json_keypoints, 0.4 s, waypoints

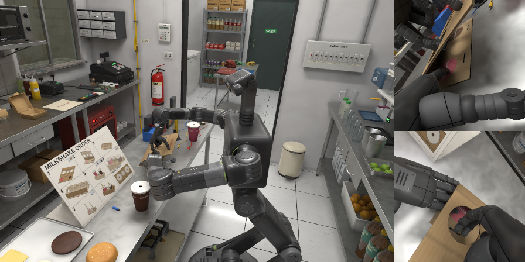R 407 -264 962, -51 3 -86, 86 -5 -51, 55, tips 15 11 125, 24 81 126, 7 81 125, -10 40 66, -22 39 59. L 448 -164 856, 6 -15 -99, -33 93 -16, 96, tips 115 7 57, 24 -140 101, 4 -153 103, -22 -141 101, -42 -124 84. Base. Camera 221 1055 1709, 0 -91 -42, -100 -1 4
{"right": {"points": [467.6, -267.8, 1065.9, 374.5, -262.5, 981.5, 439.2, -265.9, 943.4], "thumb": [15.1, 10.7, 124.6], "index": [23.5, 80.7, 125.5], "middle": [6.6, 80.8, 125.2], "ring": [-10.1, 40.4, 66.3], "little": [-21.7, 38.7, 59.4]}, "left": {"points": [441.2, -146.2, 974.1, 429.6, -109.6, 846.4, 467.4, -217.7, 864.7], "thumb": [115.5, 7.4, 57.0], "index": [24.4, -139.6, 101.1], "middle": [3.8, -152.5, 103.2], "ring": [-22.1, -141.2, 101.1], "little": [-41.9, -123.8, 84.0]}, "base": [0.0, 0.0, 0.000]}

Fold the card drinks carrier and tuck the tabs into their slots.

{"right": {"points": [466.8, -267.5, 1062.6, 378.4, -262.4, 975.4, 434.7, -265.4, 942.5], "thumb": [15.0, 17.5, 123.9], "index": [23.3, 75.4, 125.5], "middle": [6.6, 75.5, 125.2], "ring": [-10.2, 40.5, 66.3], "little": [-21.4, 38.6, 59.3]}, "left": {"points": [442.8, -148.0, 964.1, 428.3, -104.2, 839.1, 466.1, -213.3, 850.2], "thumb": [115.4, 8.3, 57.1], "index": [30.5, -130.9, 109.2], "middle": [11.6, -150.7, 104.1], "ring": [-14.2, -150.7, 90.9], "little": [-38.9, -128.4, 77.2]}, "base": [-0.2, 0.1, 0.000]}
